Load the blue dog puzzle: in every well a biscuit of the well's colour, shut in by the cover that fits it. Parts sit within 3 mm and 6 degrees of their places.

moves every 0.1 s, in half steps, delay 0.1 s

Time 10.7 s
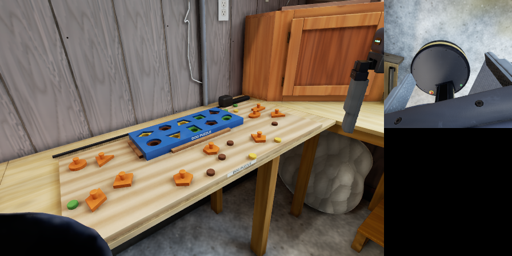C526 R565535311500600500591500459110e505436267

hold
B501498502
B505494509
B510487518
B516481527
B521475535
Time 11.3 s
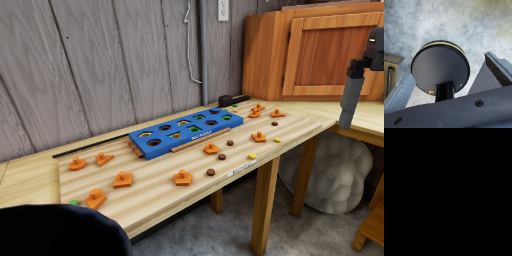C526 R567535315500600500593500463110e507436268

B526470543
B530465550
B533461556
R500500500 B537456563
B541453567
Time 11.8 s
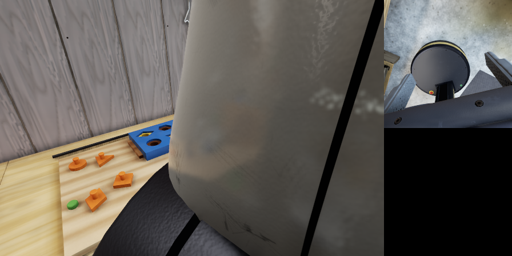C526 R574535339500600500598500481110e523436281

B544451572
B545450573
B546449576
B546448576
B547448577
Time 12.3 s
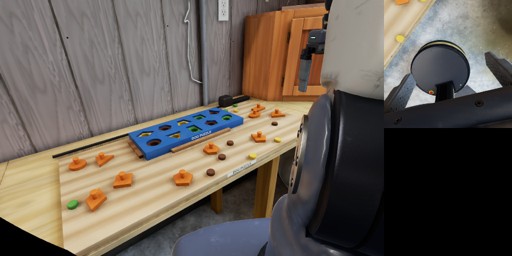C526 R576535375500600500600500509110e543436305

B546449575
B544450573
B541453568
B540455566
B536459560
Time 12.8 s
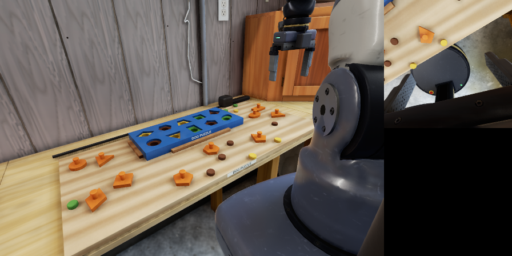C526 R568535411500600500593500536110e555436335

B532463554
B527468546
B523472539
B518478531
B512485522
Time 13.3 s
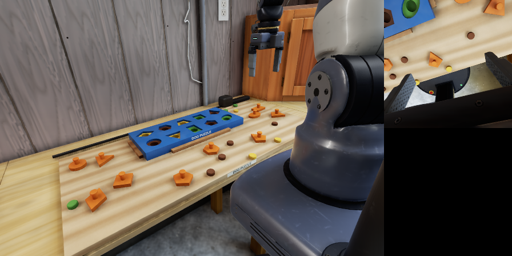C526 R558535433500600500585500552110e559436357

B508491513
hold
hold
hold
hold
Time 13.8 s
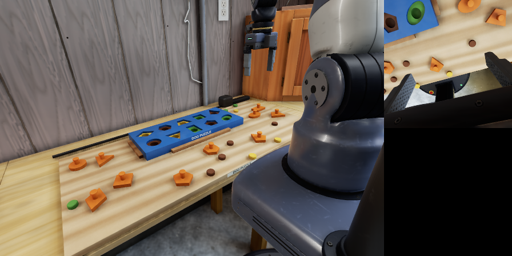C526 R555535436500600500584500555110e559436362

hold
R523502502500500500460
R546506504501500502460
R563528507501500502460
R570552506500500500460
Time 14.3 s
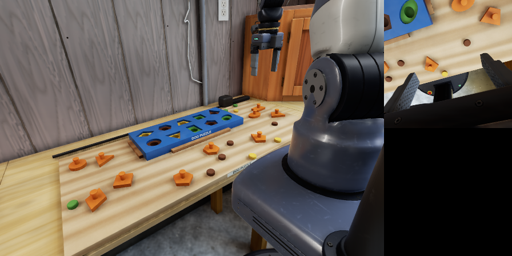C526 R562536437500600500584500555093e560437362

R559572507499500498460
R543586506499500498460
R529596504500500500462
R521598501
R513598498
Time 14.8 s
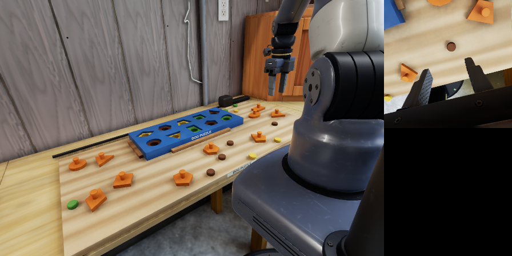C526 R574559439499600499584501555048e566442376

R508596498
R504576500
R503552501
R499528498
R499506498
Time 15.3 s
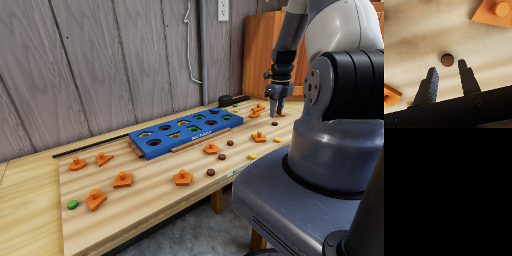C526 R576580439500600499584501555033e569451390

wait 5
R499498498
hold
hold
hold
R502520499
